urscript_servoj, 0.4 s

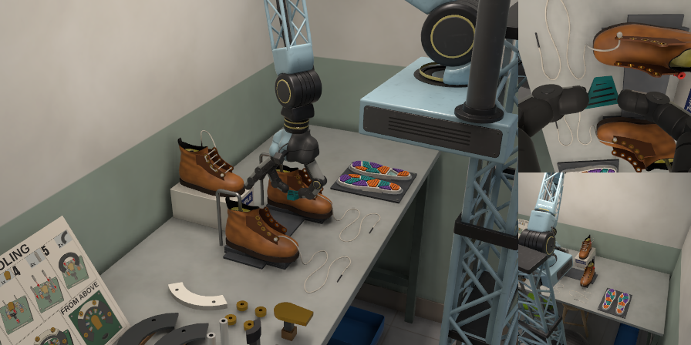R joints -13 45 20 146 51 -20 -26, 363 187 212, 5 1 -100, 100 5 5, 27, tips 0 -28 158, 30 112 167, 0 23 160, -30 112 167. Torso joints 794. Camera -323 1329 945, 51 -74 -45, -83 -55 -3
servoj([-0.2213, 0.7934, 0.3550, 2.5486, 0.8979, -0.3466, -0.4514])
rq_move(210)
set_thumb([0.000, -0.028, 0.158])
set_index([0.030, 0.112, 0.167])
set_middle([0.000, 0.023, 0.160])
set_ring([-0.030, 0.112, 0.167])
set_torso([0.794])

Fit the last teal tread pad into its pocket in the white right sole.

servoj([-0.0409, 0.7203, 0.1923, 2.5518, 0.6106, -0.2107, -0.7260])
rq_move(234)
set_thumb([0.000, -0.025, 0.156])
set_index([0.030, 0.113, 0.167])
set_middle([0.000, 0.019, 0.159])
